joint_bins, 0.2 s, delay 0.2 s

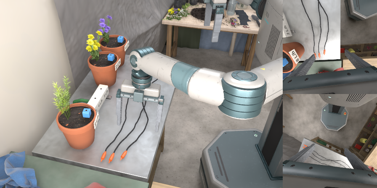R joints 112 20 -73 126 -59 96 -69, 361 -32 337, 0 0 -100, 0 100 0, 128. L joints 100 40 -104 94 -92 86 -50, 670 285 134, 9 15 -98, -97 24 -5, 128. Torso joints 627. Base. Camera 675 1020 879, -2 -77 -63, -100 4 -1

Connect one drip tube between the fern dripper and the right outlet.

128 128 128 128 128 128 128 255 133 124 121 125 119 137 122 255 128 128 128 128
